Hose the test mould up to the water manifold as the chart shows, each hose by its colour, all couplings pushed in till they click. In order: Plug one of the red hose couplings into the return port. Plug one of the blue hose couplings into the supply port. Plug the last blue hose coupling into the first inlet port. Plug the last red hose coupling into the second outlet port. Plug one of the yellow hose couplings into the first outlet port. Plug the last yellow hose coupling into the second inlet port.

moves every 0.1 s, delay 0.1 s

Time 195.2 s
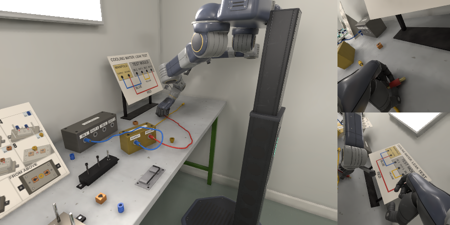C521 R521560596450587502420455460016t517525607i517569608m506544574r490540566l478539560e634520575 L487621541493599509579500561004t518468606i519442607m506456573r490460565l479461559e498540483

Li504521484m500500497r500500497
Lt504477487i504523484m500500497r500500497l501500498
Lt504479489i504522486m500500497l501500498
Lt503483492i503519489m500500497r500500497l500500498
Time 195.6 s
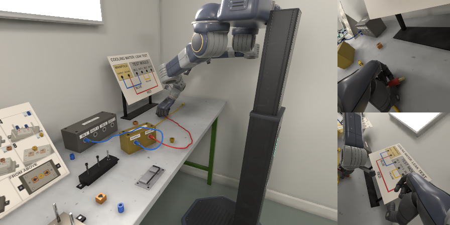C521 R521560596450587502420455460016t517525607i517569608m506544574r490540566l478539560e634520575 L487622541494599508579500561000t517465604i519442607m506456569r490460562l479460556e498540483

L500497498t503487494i503515491m500500497l500500498
L500488498t502491496i502512494m500500497r500499497l500500498
L499476498501500501500i502512493m500500497r500499497l500499498
L498466495506499502500m500500497l500499498e476487491
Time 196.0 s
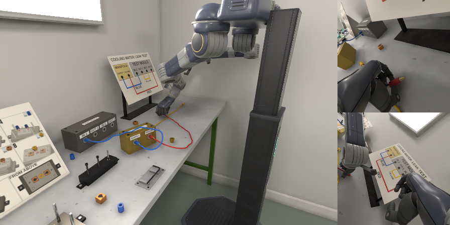C521 R521560596450587502420455460016t517525607i517569608m506544574r490540566l478539560e634520575 L487619541493599508579500561001t518466605i519442608m506456566r490460559l479460554e497539483

L496459490510497504500t502488494i501514491m500499498r500499498l500499498e468485483
L494455486513496505500i502514492e467487477
L492455483516495505500t502486492i504516490r500498499l500499499e469490473
L487457478516494504500t502483491i504518488e469491467
